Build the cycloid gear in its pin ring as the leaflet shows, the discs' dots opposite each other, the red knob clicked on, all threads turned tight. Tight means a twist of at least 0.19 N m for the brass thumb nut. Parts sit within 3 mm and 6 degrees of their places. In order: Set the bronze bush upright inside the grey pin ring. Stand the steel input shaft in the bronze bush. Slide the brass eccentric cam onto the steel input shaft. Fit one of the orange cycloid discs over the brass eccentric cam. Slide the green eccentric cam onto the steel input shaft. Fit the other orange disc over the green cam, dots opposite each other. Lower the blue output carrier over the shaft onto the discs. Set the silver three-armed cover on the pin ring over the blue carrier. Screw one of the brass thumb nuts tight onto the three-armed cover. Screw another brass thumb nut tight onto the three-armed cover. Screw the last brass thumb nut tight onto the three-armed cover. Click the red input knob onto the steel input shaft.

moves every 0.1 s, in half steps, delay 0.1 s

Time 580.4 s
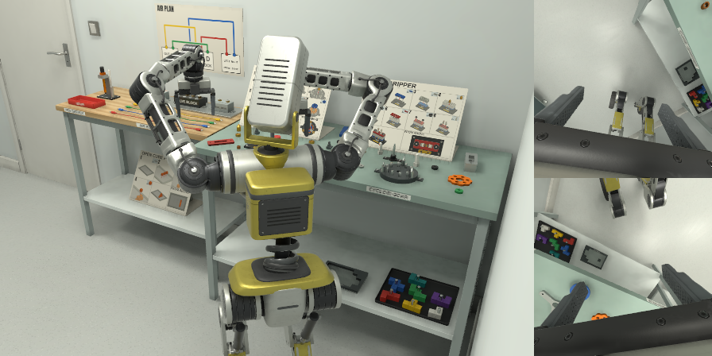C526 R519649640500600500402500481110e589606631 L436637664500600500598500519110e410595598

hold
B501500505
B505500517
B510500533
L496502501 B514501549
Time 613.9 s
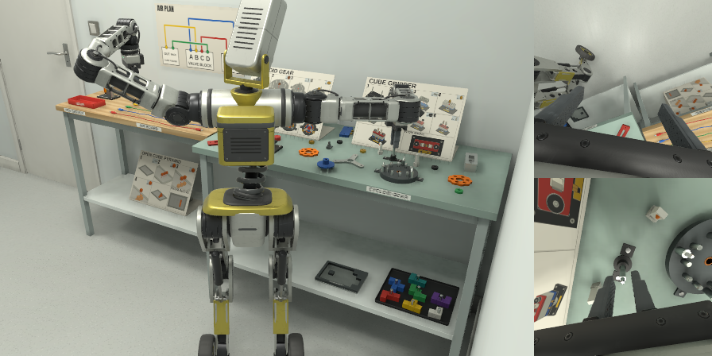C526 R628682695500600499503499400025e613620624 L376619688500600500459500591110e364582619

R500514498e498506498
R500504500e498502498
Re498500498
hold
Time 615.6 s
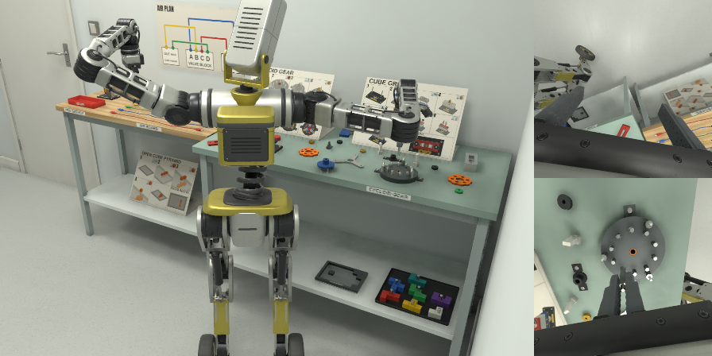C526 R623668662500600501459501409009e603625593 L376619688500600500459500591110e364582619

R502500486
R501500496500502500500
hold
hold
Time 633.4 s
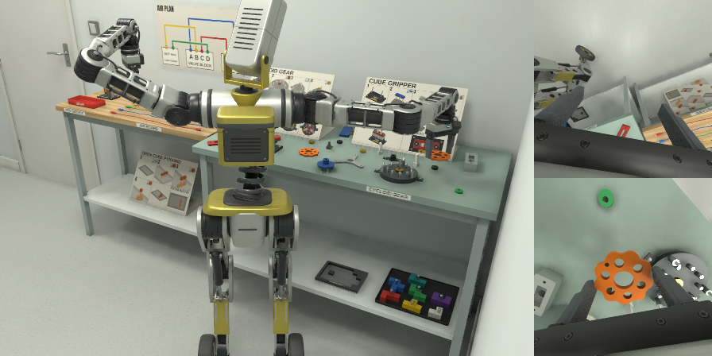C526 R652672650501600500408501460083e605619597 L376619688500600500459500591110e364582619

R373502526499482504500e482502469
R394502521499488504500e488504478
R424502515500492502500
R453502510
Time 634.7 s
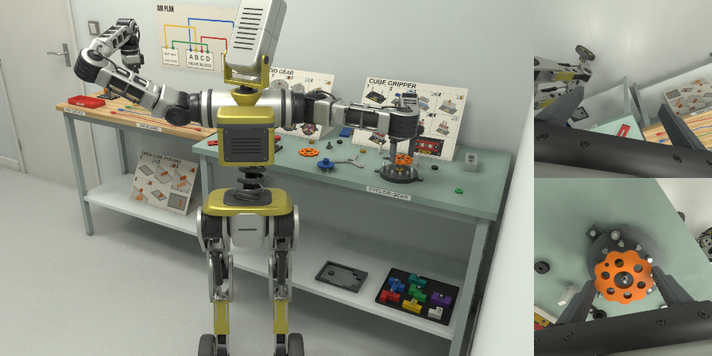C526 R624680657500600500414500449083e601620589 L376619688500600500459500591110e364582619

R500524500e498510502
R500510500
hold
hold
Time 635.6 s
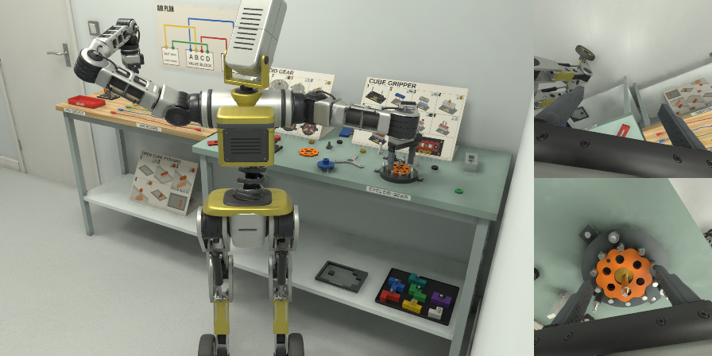C526 R624686657500600500414500449091e601621589 L376619688500600500459500591110e364582619

hold
hold
R502470498
R509442492500500500460
R534430474500496500460
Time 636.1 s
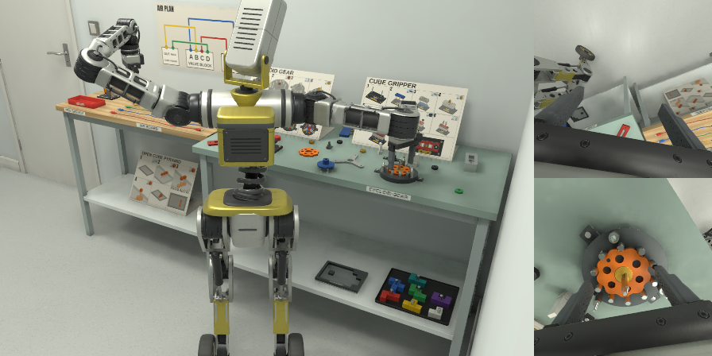C526 R624684657500600500414500449091e601621589 L377619688500600500459500591110e364582619

R561438455500492502460e489498484
R583466439500490502500e489504484
R593498429500488500500e494502491
R597514426500486498500e497500496
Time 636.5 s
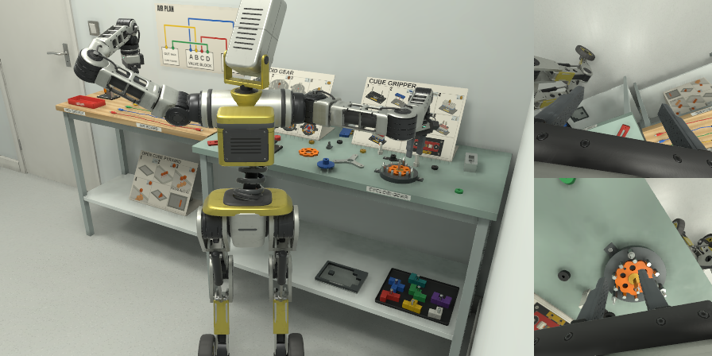C526 R636671648499600500416500445045e599620586 L376619688500600500459500591110e364582619

R599520426500486498500e505502505
R597522426498488498500e511504516
R592522431498488498500e515508526
R576518444500492498500e517504526
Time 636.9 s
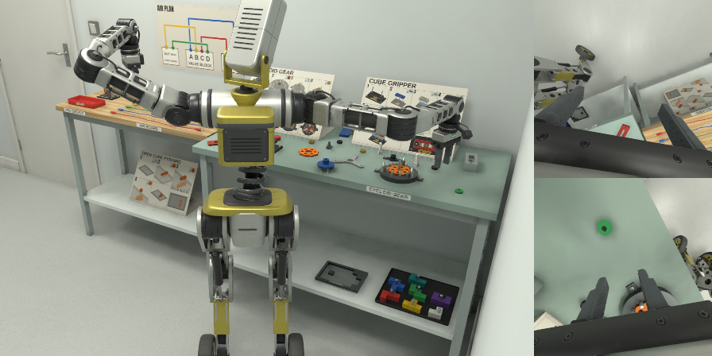C526 R656675632499600500422500438045e599620587 L376619688500600500459500591110e364582619

R554512458500494498500e516500524
R529506479e509502515
R511502494
hold
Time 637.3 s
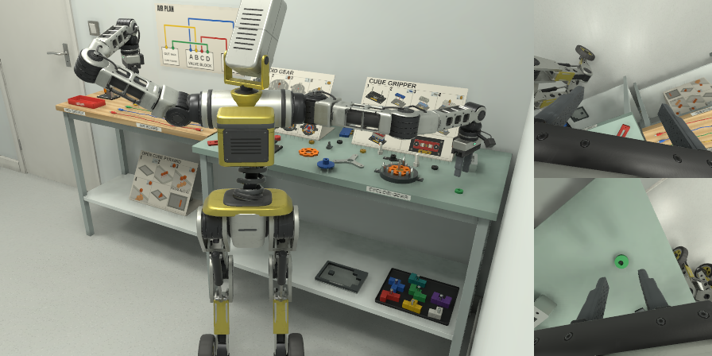C526 R667678622499600500425500434045e602621592 L376619688500600500459500591110e364582619

hold
R502528500500518500500
R502556500500536500500
R502568502500538500500
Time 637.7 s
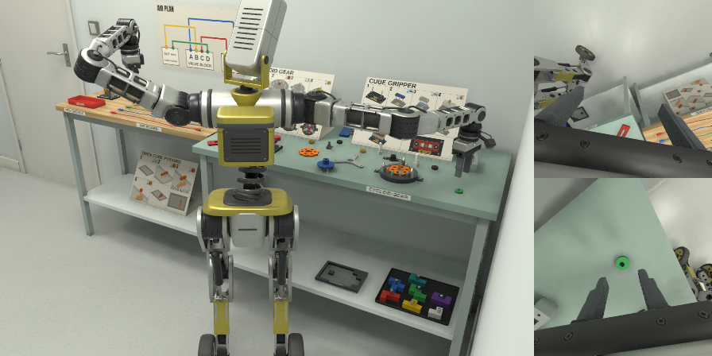C526 R668680622500600500422500437045e602622592 L376619688500600500459500591110e364582619

R500564502500530500500
R500550500500516500500
R500532500500504500489
R500514500
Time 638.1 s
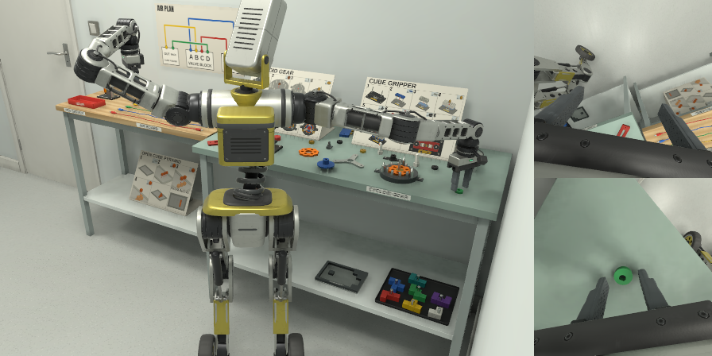C526 R668693622500600500410500456045e603626593 L376619688500600500459500591110e364582619

hold
hold
R500500498500500500489
hold
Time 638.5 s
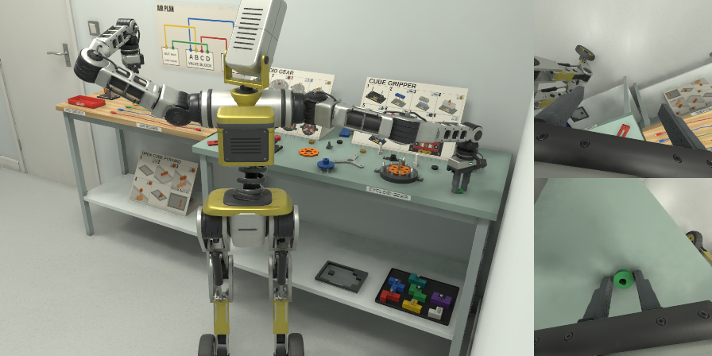C526 R668695622500600500410500455034e603626594 L376619688500600500459500591110e364582619

R500500500500500500492
hold
hold
R498466500500500500504e497494492
R494432503500498500500e494482487
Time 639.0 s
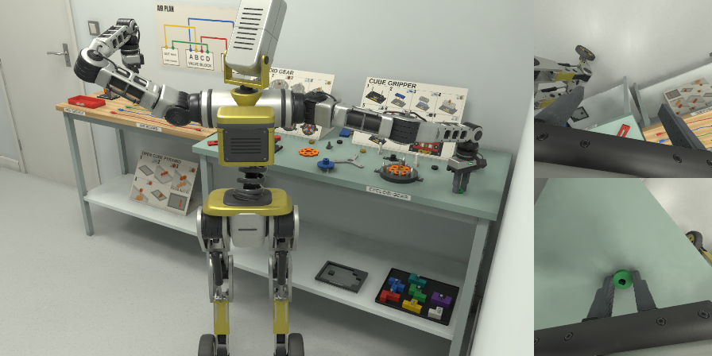C526 R668694622500600500410500455027e603626594 L376619688500600500459500591110e364582619

R485416509500478500500e493470483
R477422518500452500500e491474483
R468442526500424500500e491484483
R464460529500404500500e491488483
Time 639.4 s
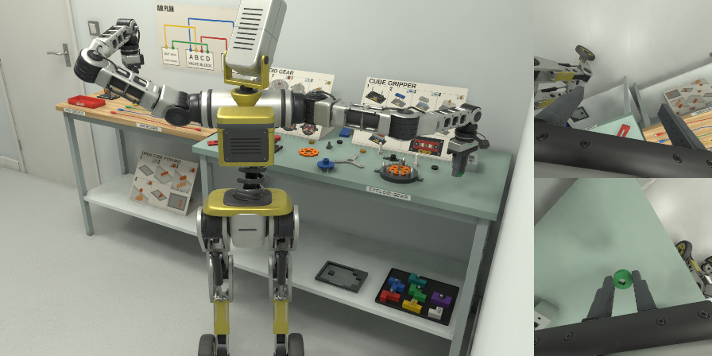C526 R664677625500600500423500436027e602622590 L376619688500600500459500591110e364582619

R464478527500394500500e490490488
R464486527500392500500e494496489
R464492527500392502500e495498493
R466496526500392502500e495500493
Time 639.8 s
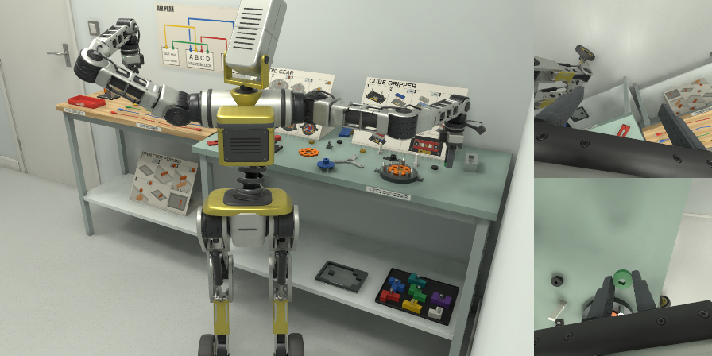C526 R657673631501600500490500400027e600619587 L376619688500600500459500591110e364582619

R466498526500392500500e497502494
R468498526500392500500e497500496
R468500524500392500500e497502494
R468500524500392500500e497500496
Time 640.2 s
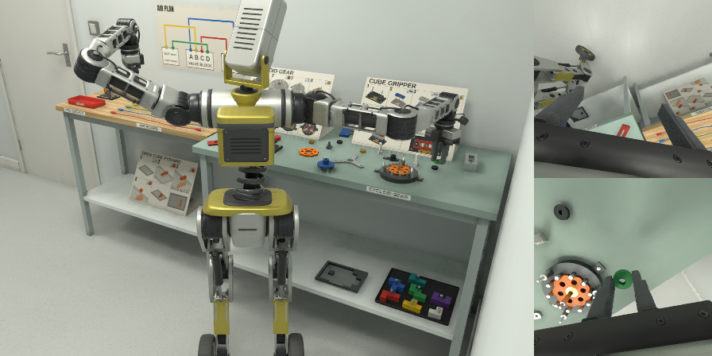C526 R650672637500600500564500423027e599619586 L376619688500600500459500591110e364582619

R468502524500392502500e497502496
R470502524500392502500
R470500524500392500500e500500500
R468500524500392500500e500502500
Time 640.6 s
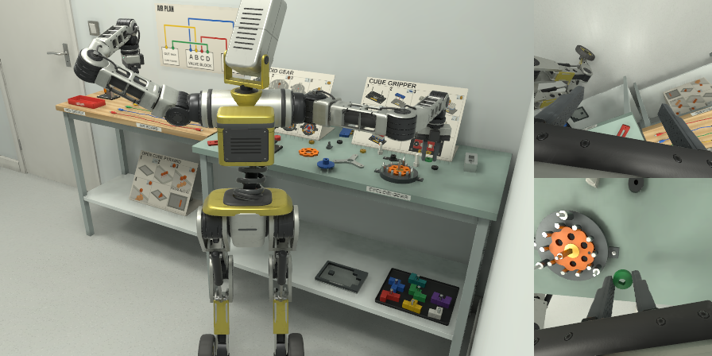C526 R643673642500600500600500492027e598619585 L376619688500600500459500591110e364582619

R466500524500392500500e502506502
R466500526500392502500e502502502
R466500526500392502500e500498502
R462502527500392500500e505500505
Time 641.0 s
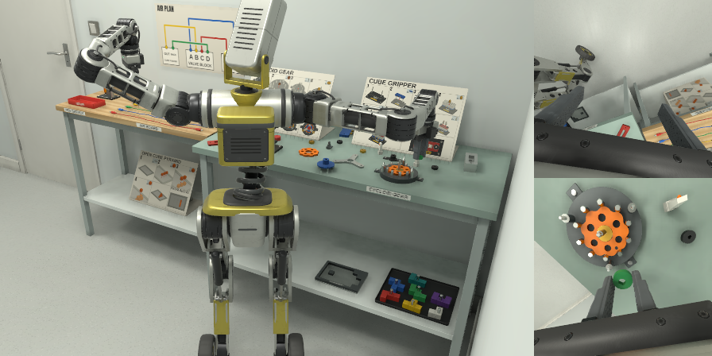C526 R636673647500600500575500566027e598620586 L376619688500600500459500591110e364582619

R460500529500392500500e505502507
R459500532500396500500e508500511
R459502532500412502500e508500513
R462502529500434500500e508500513
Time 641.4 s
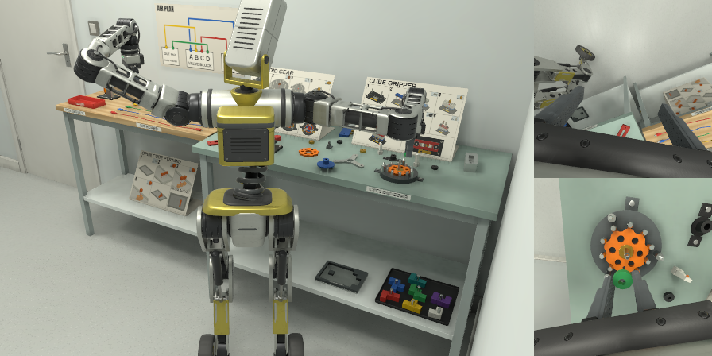C526 R628673654500600500508500600027e599620587 L376619688500600500459500591110e364582619

R475500519500462500500e506500509
R487500508500482500500
R496500503
hold
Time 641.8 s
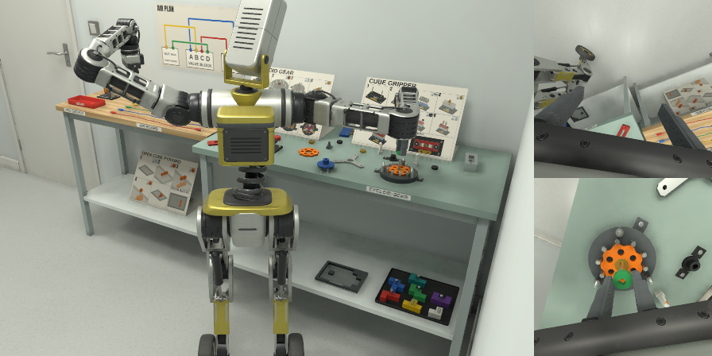C526 R623673657500600500482500598027e601620589 L376619688500600500459500591110e364582619

hold
R500500500500500500500
R500502500
R500520500
R500538498
R500538500
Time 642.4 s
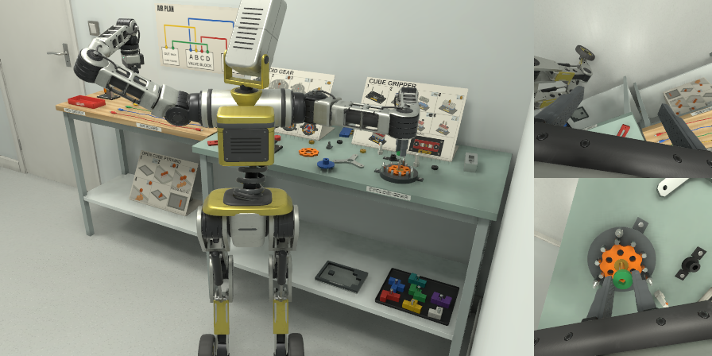C526 R623675657500600500482500598027e601620589 L376619688500600500459500591110e364582619

R500524500
R502512500
hold
R500500500
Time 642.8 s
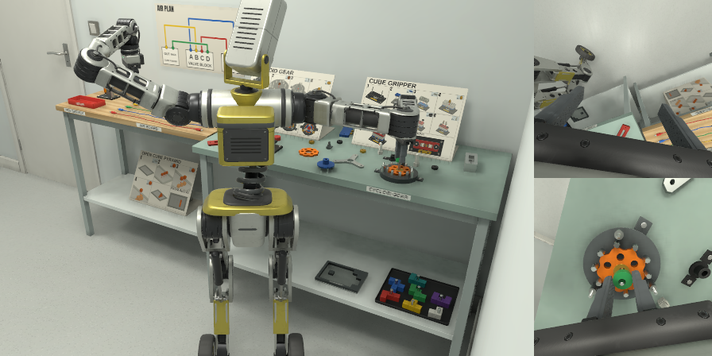C526 R623680657500600500482500598027e601620589 L376619688500600500459500591110e364582619

hold
hold
hold
R500520500e502506500
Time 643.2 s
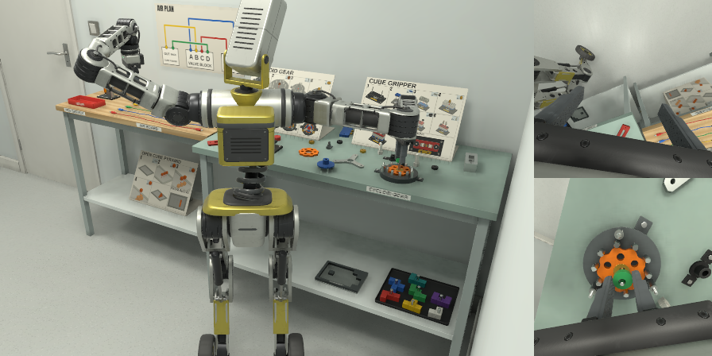C526 R623680657500600500482500598027e601620589 L376619688500600500459500591110e364582619

R500538500e502510502 Le500502500
R500540500
R500530500
R500518500
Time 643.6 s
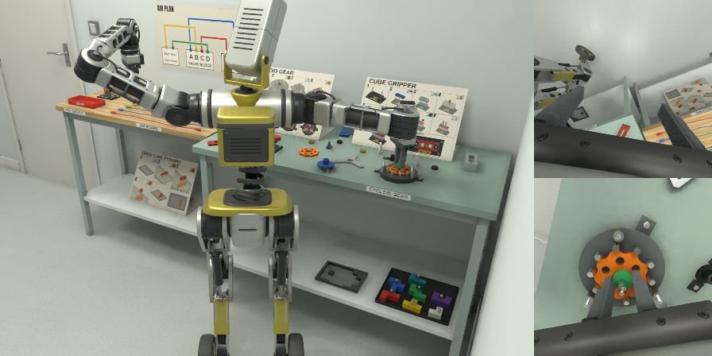C526 R623686657500600500482500598027e601621589 L377619688500600500459500591110e364582619

hold
hold
hold
R500500500
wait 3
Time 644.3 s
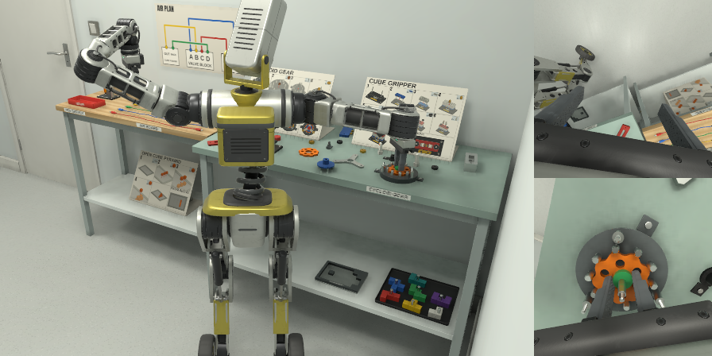C526 R623688657500600500482500598027e601621590 L376619688500600500459500591110e364582619

R500500500500500500510
R500500500500500500509
hold
hold
R500490500
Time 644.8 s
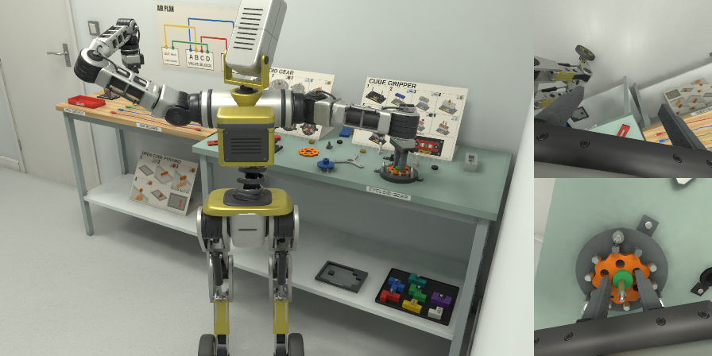C526 R623688657500600500482500598036e601621590 L376619688500600500459500591110e364582619

R500460500
R489436508
R462430527500502500500e508498511
R431444547500506500540e517504527
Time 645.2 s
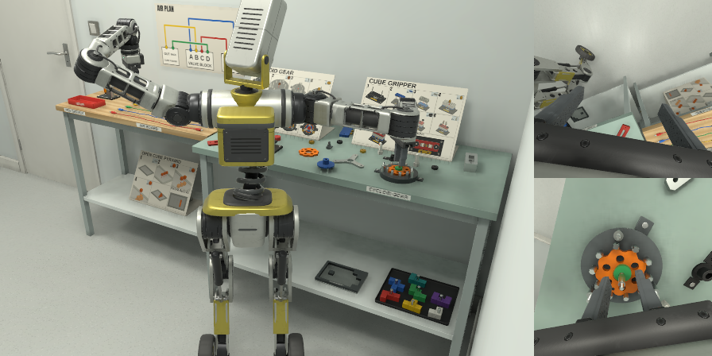C526 R622681658500600500482500598036e601620589 L376619688500600500459500591110e364582619

R409474562500508500540
R398498568500510500540
R395506571500512500527
R395508571500512502500
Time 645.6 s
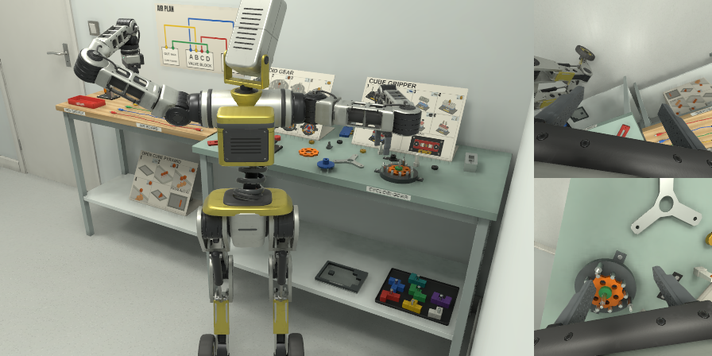C526 R605674670501600500488500599085e606620598 L376619688500600500459500591110e364582619

R395508571500512502500
R395506571500514502500
R395506571500514502500
R395506571500514500500
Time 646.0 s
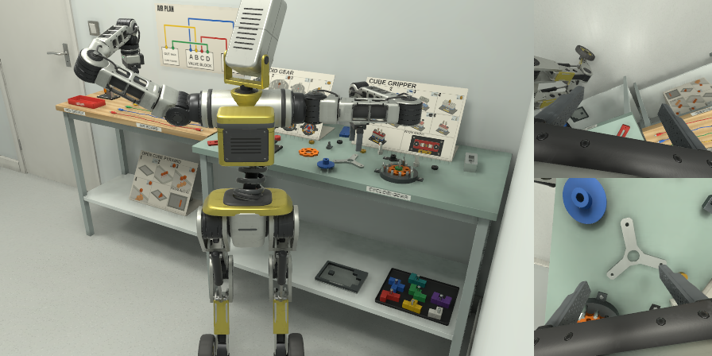C526 R583675686500600500497500600102e612619620 L376619688500600500459500591110e364582619

R395506571500514500500
R397506571500512502500e475504634
R397508571502510502500e462500629
R406506565502508500500
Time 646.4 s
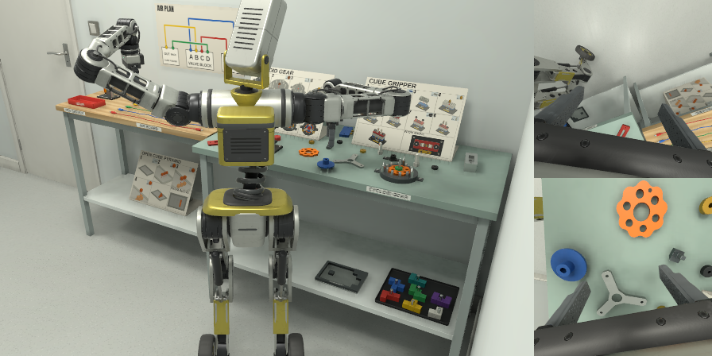C526 R561677701500600499507501600102e610621649 L376619688500600500459500591110e364582619

R424504552500506500500
R449502535
R476502516
R494500503502500502500
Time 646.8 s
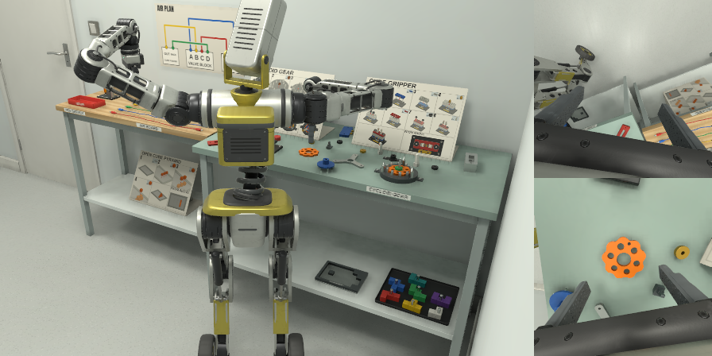C526 R545678713500600499511501599102e602621669 L376619688500600500459500591110e364582619

hold
hold
R500526502
R500554502
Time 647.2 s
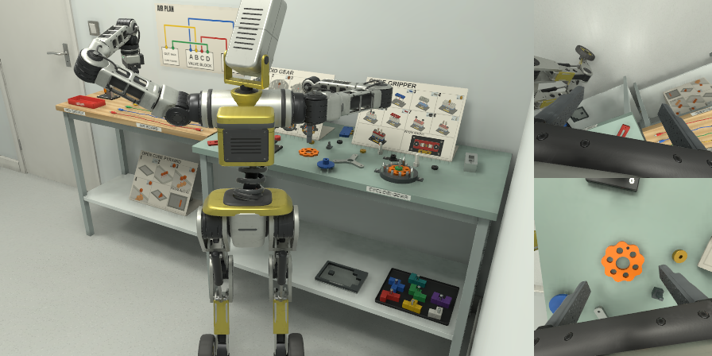C526 R544678713500600500511500599102e601621669 L376619688500600500459500591110e364582619

R500566500
R500562500
R500548500
R500532500
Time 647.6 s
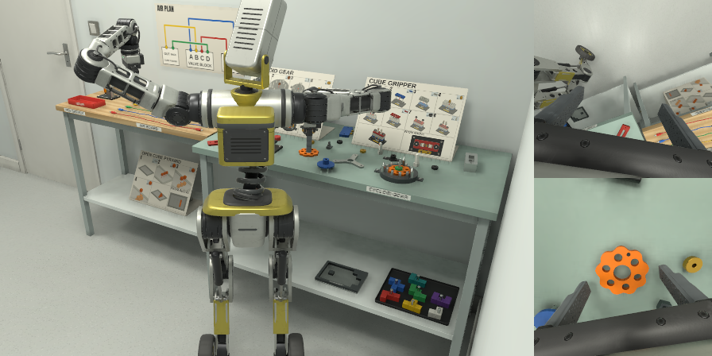C526 R544690713500600500511500599102e601626670 L376619688500600500459500591110e364582619

R500514500
hold
hold
R500500500500500500488
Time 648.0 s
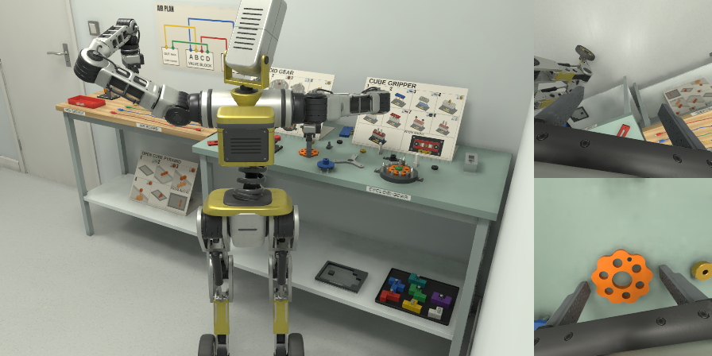C526 R544694713500600500511500599102e601627670 L376619688500600500459500591110e364582619

hold
hold
hold
R500500500500500500489
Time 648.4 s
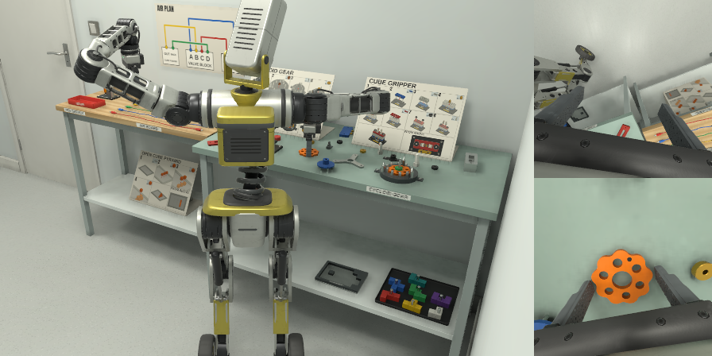C526 R544694713500600500511500599090e601627670 L376619688500600500459500591110e364582619

hold
R500500500500500500493
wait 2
R504468497
R511438494
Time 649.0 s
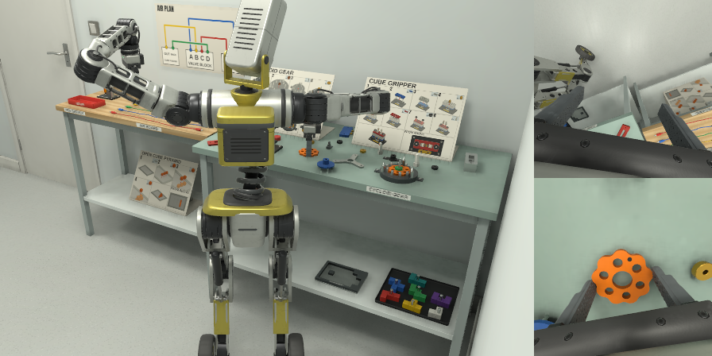C526 R544694713500600500511500599083e601627670 L376619688500600500459500591110e364582619

R533418478
R560420459
R583442443500498500500
R596470435500496498500
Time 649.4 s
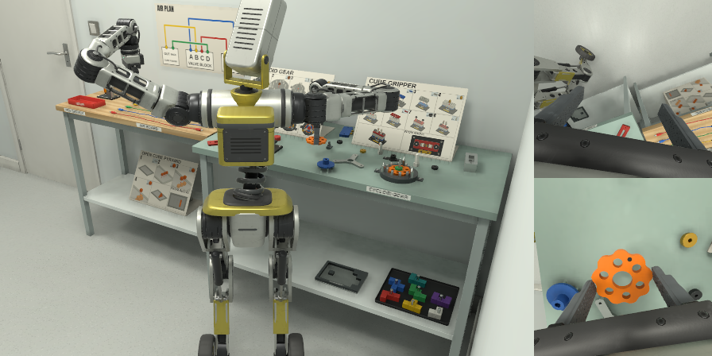C526 R553677707500600501511499599083e606622661 L376619688500600500459500591110e364582619

R603488429498494498500
R605494429498494500500
R605496429500494500500
R605496429500494498500e498500370
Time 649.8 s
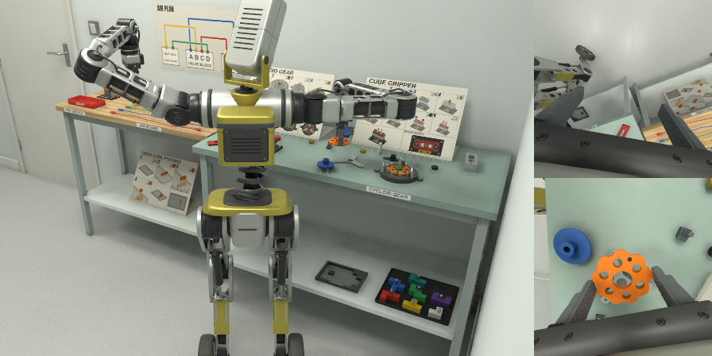C526 R572675694500600500507500600083e613620634 L376619688500600500459500591110e364582619

R605494429498494498500e487502378
R603494429498496500500e478502388
R603496429500496500500e472500399
R603496429500494498500e469504414
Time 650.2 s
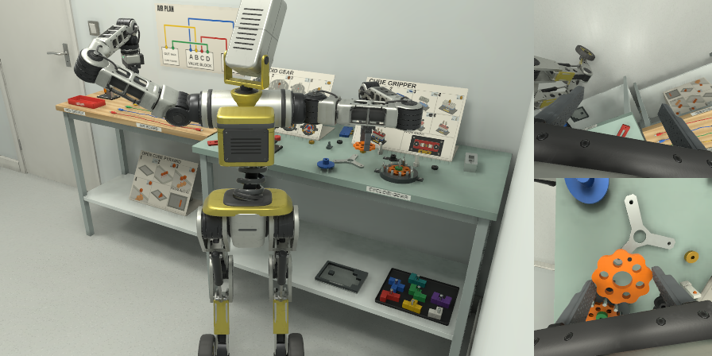C526 R596673676499600500503500600083e610620608 L376619688500600500459500591110e364582620

R603496429500494498500e469502428
R600494434e472500444
R580496445500498498500e479500463
R554498462
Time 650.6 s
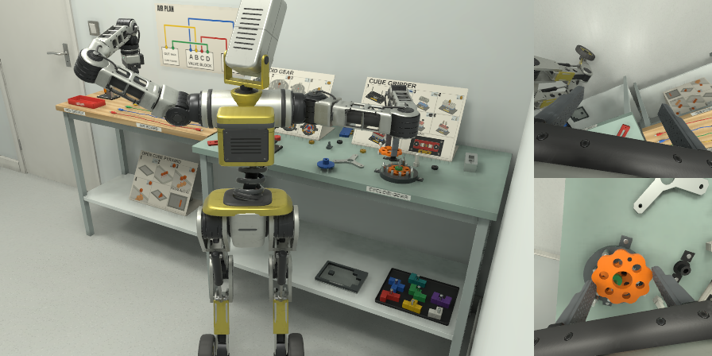C526 R617673661500600501500499600083e602620592 L376619688500600500459500591110e364582619

R531498480498498498500
R515498491
hold
hold
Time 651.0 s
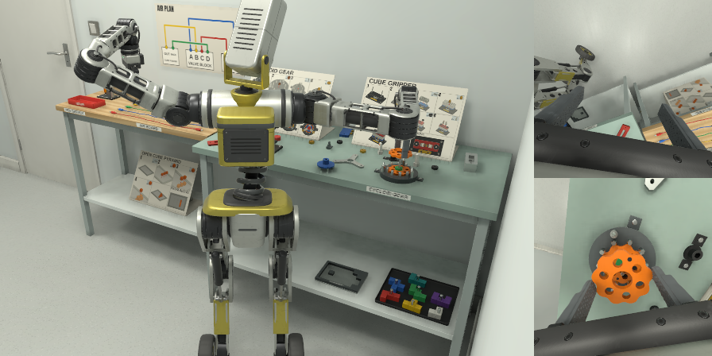C526 R623672657500600500499500600083e601620589 L376619688500600500459500591110e364582619

hold
R500522502
R500546502
R500556500
R500552500e500510500 Le500500498
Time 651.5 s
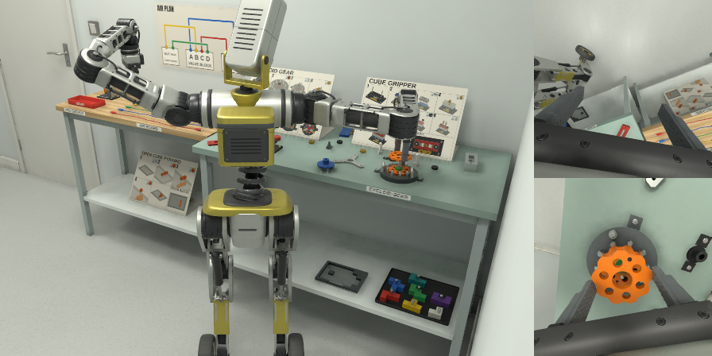C526 R623677657500600499499501600083e601620589 L376619688500600500459500591110e364582619

R500538500
R500524500
hold
hold
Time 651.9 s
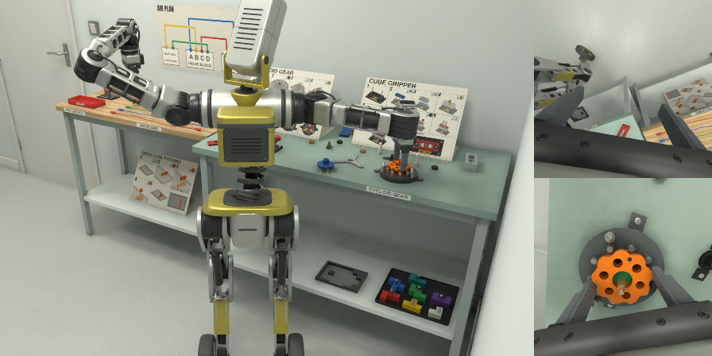C526 R623686657500600499499501600083e601621589 L376619688500600500459500591110e364582619

R500502500
hold
R500502500500500500510
R500502500500500500508
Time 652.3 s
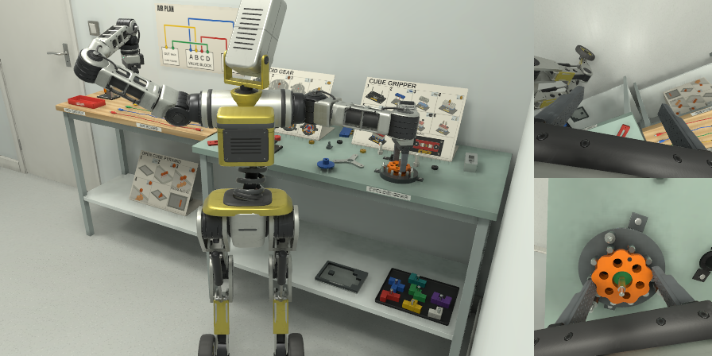C526 R623686657500600500499500600083e601621589 L376619688500600500459500591110e364582619

hold
hold
hold
hold
R496466503
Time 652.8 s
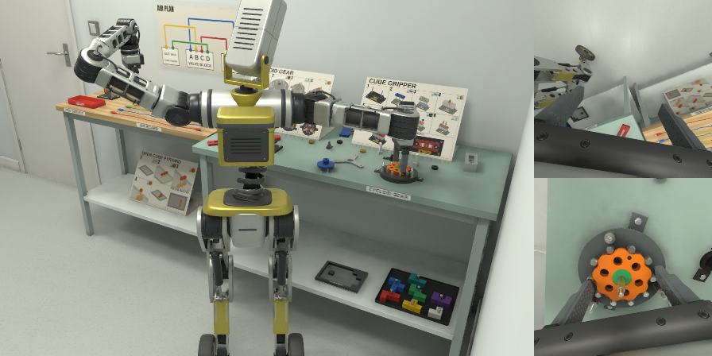C526 R623686657500600500499500600091e601621589 L376619688500600500459500591110e364582619

R489434506500504498460
R474432515500524486460e502494502
R459450523498548474467e509496517
R454476528494562465500e523492537
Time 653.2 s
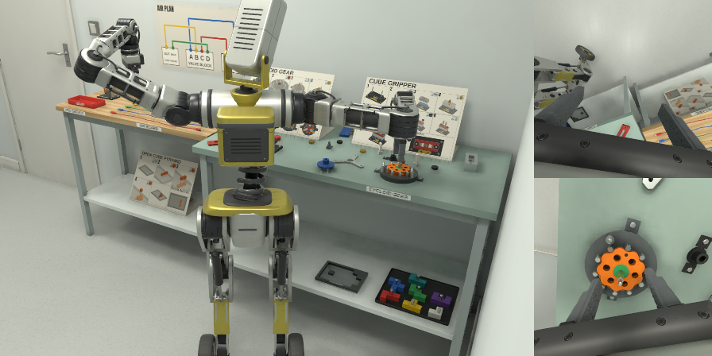C526 R620676659504600499506500600051e601620589 L376619688500600500459500591110e364582619

R453502524490564463500
R462526517489554471500
R475538510490542479500
R489528504494524489500
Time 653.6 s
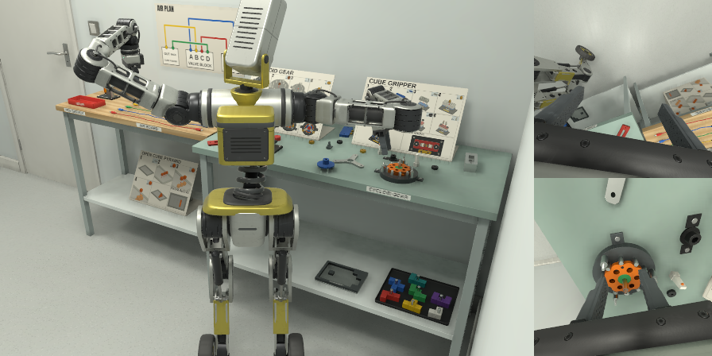C526 R611675664525596486547500588046e607618600 L376619688500600500458500591110e364582619

hold
hold
R500500500
hold
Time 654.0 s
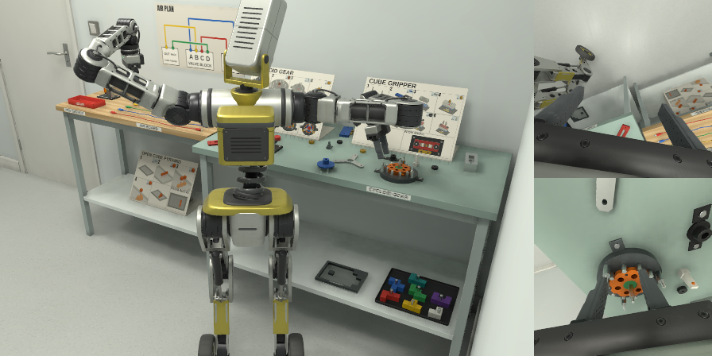C526 R610679664529594481556500583046e609617605 L376619688500600500459500591110e364582619

B500500505
B500500513
B500500523
L500500498 B500500532
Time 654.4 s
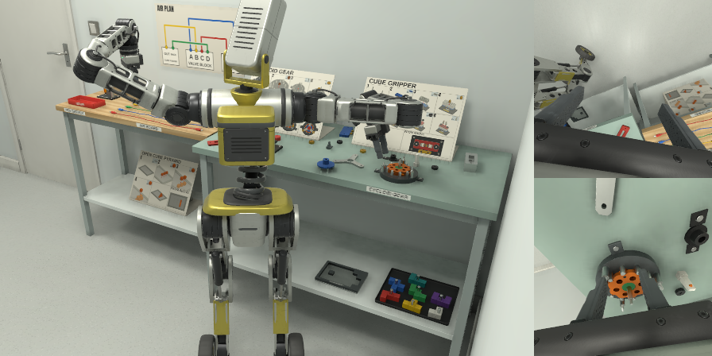C526 R609679667529594481555500584046e609617607 L375619687500600500457500590110e364582617

R498500502 B500500541
B500500550
L498500500 B500500558
L498500498 B500500564
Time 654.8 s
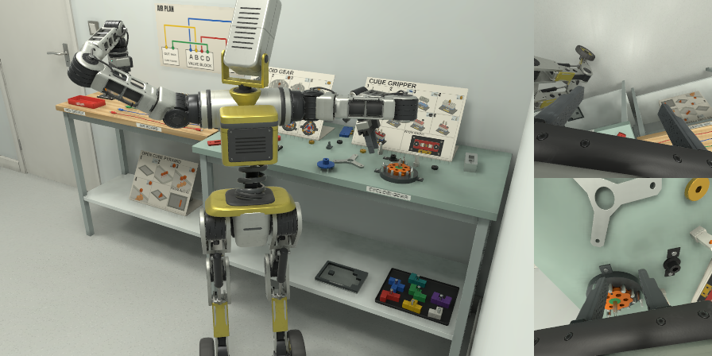C526 R602679681531594485545500590046e609617622 L368619673500600500447500585110e364582603

B500500569
R500500500 B500500574
B500500578
B500500581
